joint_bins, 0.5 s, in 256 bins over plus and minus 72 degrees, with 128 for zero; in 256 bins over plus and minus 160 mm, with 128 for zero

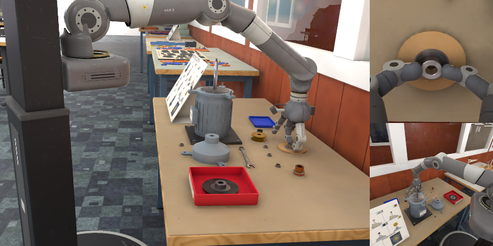R joints 15 77 -14 50 0 63 -104, 736 -259 16, 0 0 -100, 51 86 0, 25, tips 0 -24 159, 30 124 157, 0 24 161, -30 125 157. Torso joints 762. Base. Camera -317 -1035 488, 55 77 -31, 82 -57 4

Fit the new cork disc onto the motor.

128 128 128 128 128 128 128 14 128 129 124 128 120 134 128 120 122 128 119 135 128 128 128 128
